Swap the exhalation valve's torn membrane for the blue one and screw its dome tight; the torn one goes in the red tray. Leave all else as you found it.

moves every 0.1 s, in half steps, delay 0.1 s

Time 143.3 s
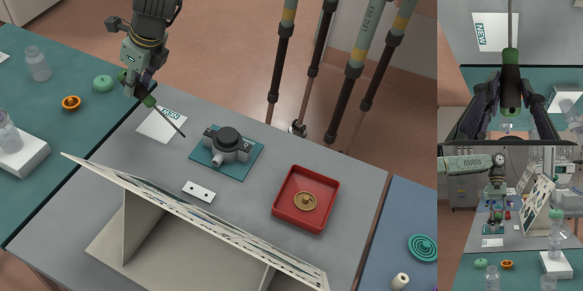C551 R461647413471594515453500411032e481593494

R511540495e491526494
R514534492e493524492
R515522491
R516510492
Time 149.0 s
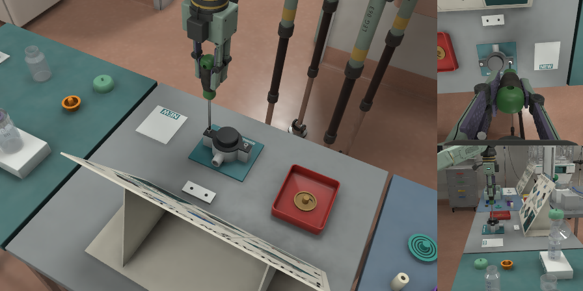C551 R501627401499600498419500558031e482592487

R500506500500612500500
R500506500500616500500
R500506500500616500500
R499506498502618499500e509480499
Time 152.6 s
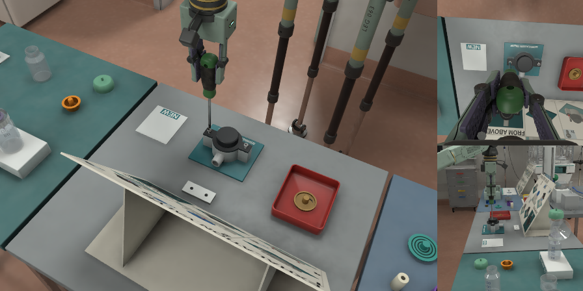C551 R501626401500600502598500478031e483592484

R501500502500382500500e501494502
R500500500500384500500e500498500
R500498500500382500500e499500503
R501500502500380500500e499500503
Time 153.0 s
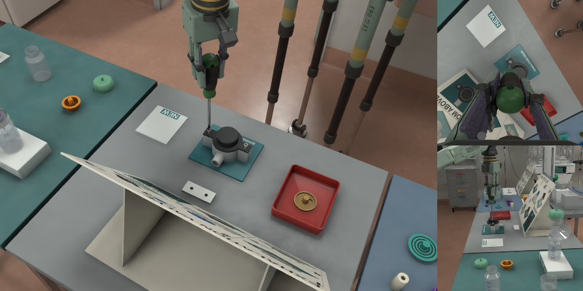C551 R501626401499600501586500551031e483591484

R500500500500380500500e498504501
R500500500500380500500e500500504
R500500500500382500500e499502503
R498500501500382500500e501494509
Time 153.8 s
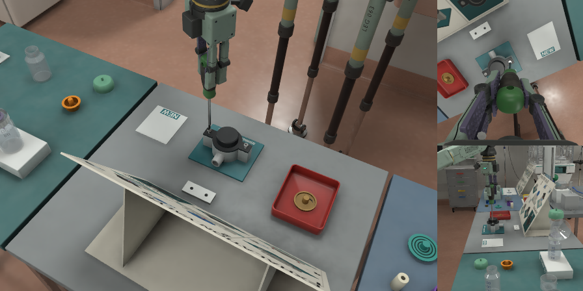C551 R501626401499600499434500575031e482592486

R500508500498430501500e499502505
R500512500500482500500e503488510
R500510500500544500500e508476509
R500506500500594500500e509476506
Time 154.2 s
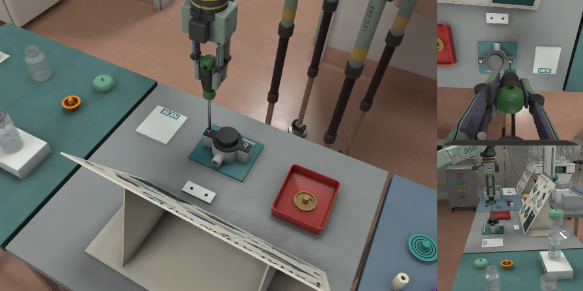C551 R501627401499600498412500547031e482592487

R500506500500616500500
R500506500500620500500
R500506500500620500500e510476501
R500506500502620499500e505490497
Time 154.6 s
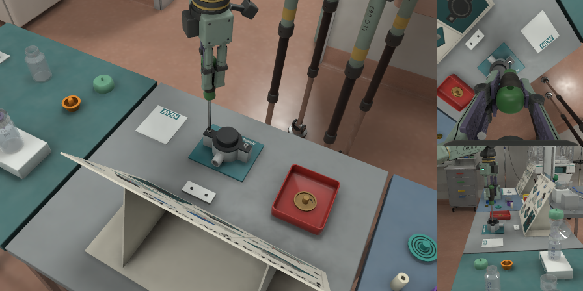C551 R501627402498600499487501599031e485584489

R499506498502620499500e503498493
R500506500500620500500e501500495
R500506500500620500500e500500496
R500506500500620500500e500500496
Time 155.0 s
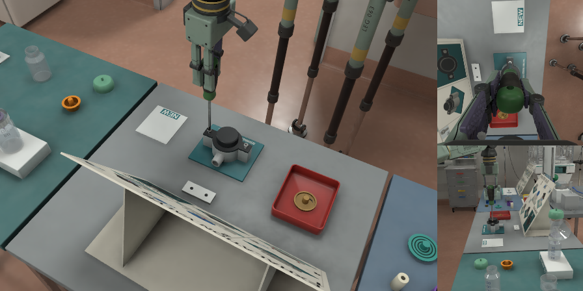C551 R501627401498600501568500574031e485584488

R499506498502622499500e500502496
R499506498502622499500e501500497
R500506500502620499500e496508498
R500506500500620500500e498502501
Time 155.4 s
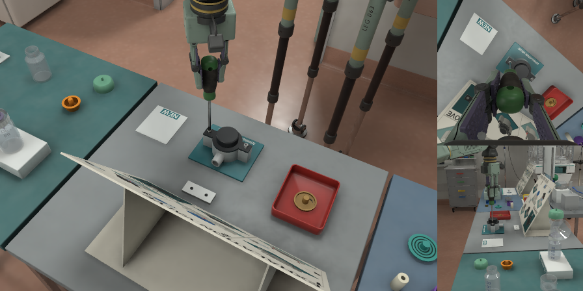C551 R501627401500600502600500494031e485584487

R500506500500620500500e498504501
R500506500502620499500e501500502
R500506500502622499500e497508499
R500506500502620499500e499500503
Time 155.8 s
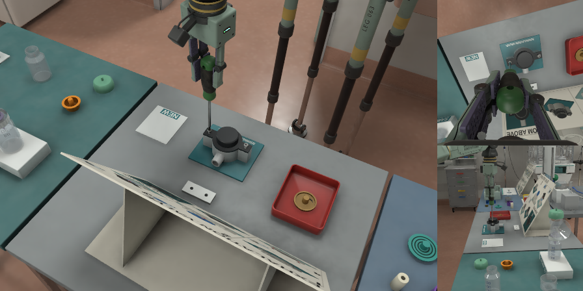C551 R501627401502600501558500419031e485584488

R500506500502618499500e497504502
R500506500502622499500e499502505
R500506500502620499500e498506504
R500506500500616500500e496508505
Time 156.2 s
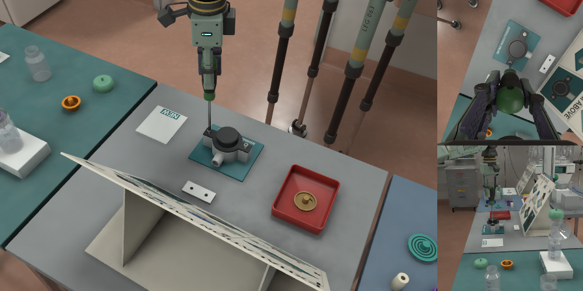C551 R501627401502600500476500403031e485584489

R500506500500574500500
hold
hold
R500504500500502500500
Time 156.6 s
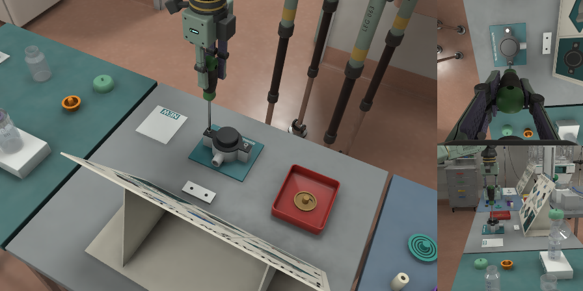C551 R501627401501600499446500416031e485584489

hold
hold
R500496500500496500500
R500490500500482500500
R500490500500444500500
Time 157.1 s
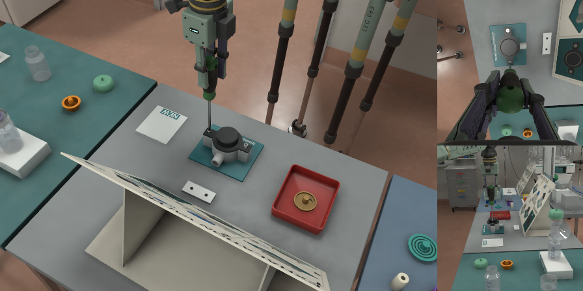C551 R501627401502600499451500413031e485584489

R500496500500404500500
R501500497500386500500
R502500499500384500500e487540478
R502500499500384500500e494518487
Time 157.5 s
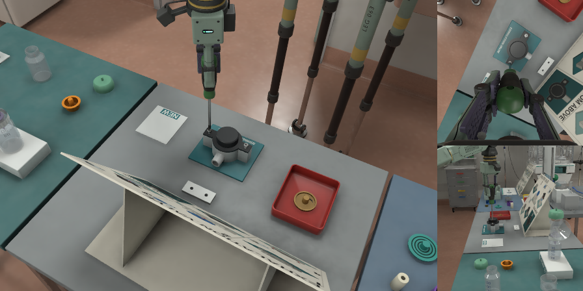C551 R501626401502600500525500403031e482592485

R500500500500382500500
R500500500501384502500e503494498
R500500500500382500500e503494501
R501498502500380500500e502496499
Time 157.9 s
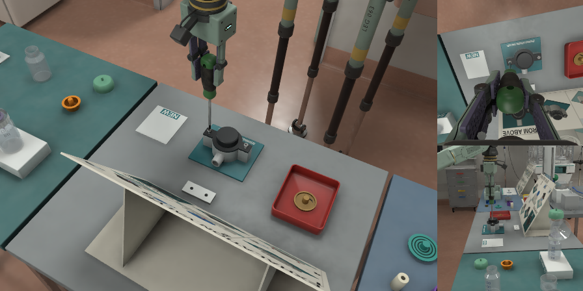C551 R501626401501600502590500457031e483592484

R501498502498382501500e500500500
R500500500498382501500e501496502
R500500500500380500500e501496502
R500500500500382500500e498504501
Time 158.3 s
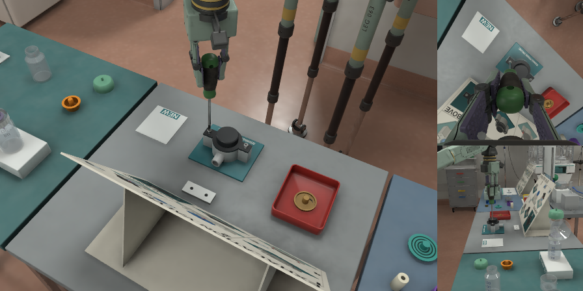C551 R501626401499600502590500543031e483591484

R500500500500384500500e500498504
R498500501500384500500
R499498503500382500500e499500505
R500500500500382500500e499500505
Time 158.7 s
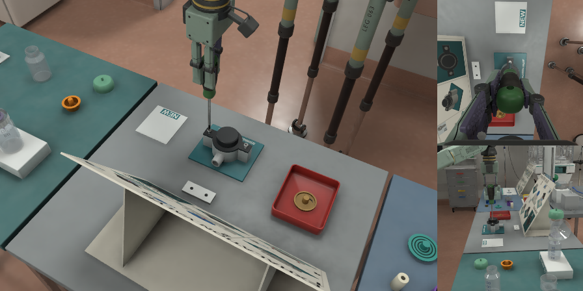C551 R501626401498600500535500594031e482592485

R500500500500384500500e500498504
R500500500500382500500e499502505
R498500501500386500500e500498507
R500500500500382500500e499500503
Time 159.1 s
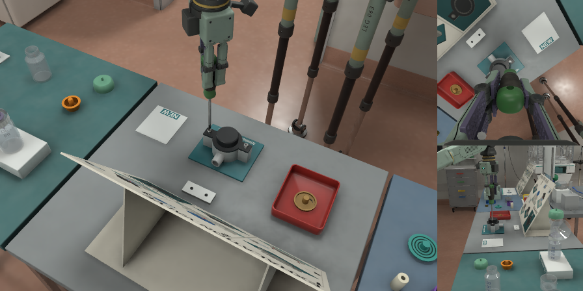C551 R501626401499600499443500582031e482592486

R500500500500388500500
R499506498498432501500
R499514498500482500500
R500512500500544500500
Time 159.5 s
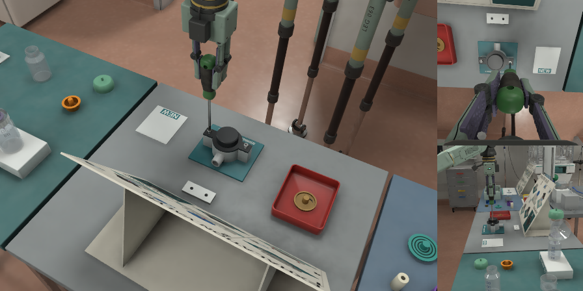C551 R501627401499600498410500543031e481595486

R501506502500594500500
R500506500500618500500
R500506500502622499500e510472505
R500506500502622499500
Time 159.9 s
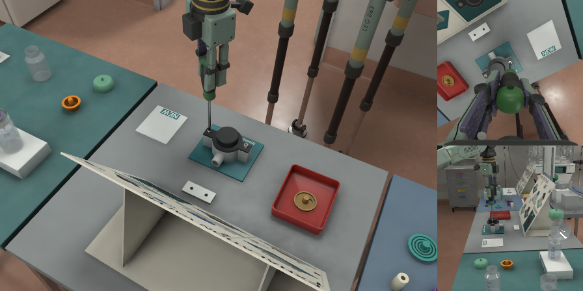C551 R501627401498600499466500594031e483589487

R500506500500620500500
R502506499500620500500e511476503
R502506499502620499500e505492497
R500506500502622499500e501498495
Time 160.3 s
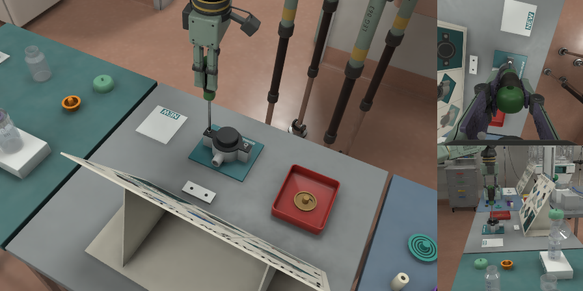C551 R501627401498600501549500587031e485584488

R500506500500622500500e499500498
R500506500500620500500e499502498
R500504500502622499500e501502497
R499504498502622499500e498508497
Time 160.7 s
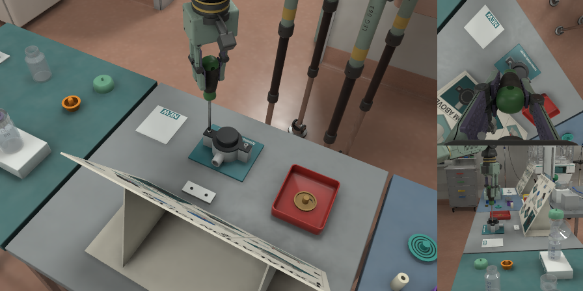C551 R501627401500600502599500516031e486584488

R500506500502620499500e500500500
R500506500500620500500e498502501
R500506500500622500500e499498503
R499506498502622499500e498504501
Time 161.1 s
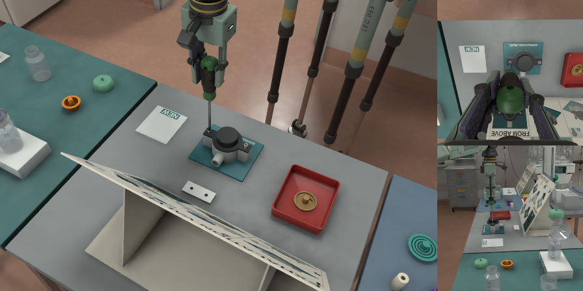C551 R501627401501600501582500443031e485584488

R499506498502622499500e499500503
R500506500500622500500e495508503
R500504500500622500500e497502507
R500504500500618500500e498504504
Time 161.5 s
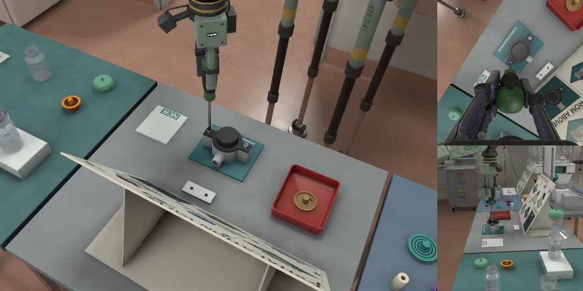C551 R501628401502600500497500400031e485584489

R500506500500614500500e498506504
R498504501500570500500
R497504499502530499500
hold
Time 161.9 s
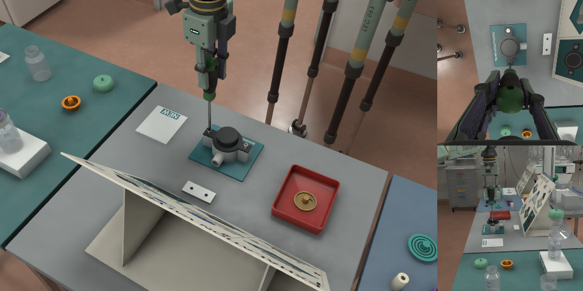C551 R501628401502600499446500416031e485584489

hold
R501496502500494500500
R501490502500482500500
R500490500500444500500
